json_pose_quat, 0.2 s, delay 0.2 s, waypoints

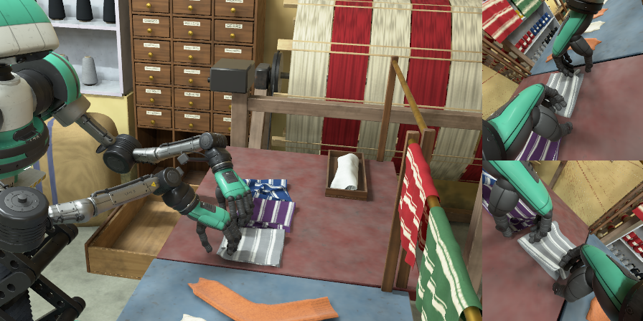R 617 -32 824, 12 3 -99, 97 21 12, 35, tips 15 22 124, 21 72 125, 4 72 125, -12 73 122, -28 75 110. L 618 92 825, 7 -8 -99, -66 74 -10, 33, tips 15 -23 124, 21 -71 125, 4 -71 125, -13 -72 121, -28 -74 110. Base. Camera 845 -1105 1513, -15 91 -39, 98 18 3
{"right": {"position": [0.617, -0.032, 0.824], "rotation": [0.036, 0.625, 0.778, 0.048], "gripper": 0.035, "thumb": [0.015, 0.022, 0.124], "index": [0.021, 0.072, 0.125], "middle": [0.004, 0.072, 0.125], "ring": [-0.012, 0.073, 0.122], "little": [-0.028, 0.075, 0.110]}, "left": {"position": [0.618, 0.092, 0.825], "rotation": [0.018, -0.355, 0.934, -0.049], "gripper": 0.033, "thumb": [0.015, -0.023, 0.124], "index": [0.021, -0.071, 0.125], "middle": [0.004, -0.071, 0.125], "ring": [-0.013, -0.072, 0.121], "little": [-0.028, -0.074, 0.110]}, "base": [0.000, 0.000, 0.000]}

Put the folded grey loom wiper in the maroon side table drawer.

{"right": {"position": [0.617, -0.032, 0.815], "rotation": [0.036, 0.625, 0.778, 0.047], "gripper": 0.037, "thumb": [0.015, 0.021, 0.124], "index": [0.021, 0.073, 0.125], "middle": [0.004, 0.073, 0.125]}, "left": {"position": [0.619, 0.091, 0.815], "gripper": 0.037, "thumb": [0.015, -0.020, 0.124], "index": [0.021, -0.073, 0.125], "middle": [0.004, -0.073, 0.125], "ring": [-0.013, -0.074, 0.121], "little": [-0.027, -0.076, 0.110]}}
